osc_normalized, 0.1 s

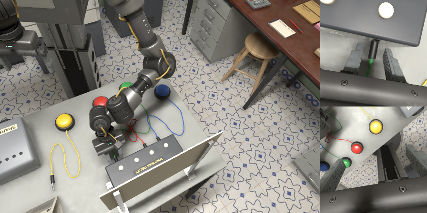R 312 52 413, 0 0 -100, 0 -100 0, 110. L 466 285 50, 41 23 -88, 48 -88 0, 36. Camera 758 385 965, -51 7 -86, 1 100 8

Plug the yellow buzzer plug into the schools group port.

[0.000, 0.000, 0.000, 0.000, 0.000, 0.000, -1.00, -0.010, -0.021, 0.034, 0.000, 0.000, 0.000, 0.34]
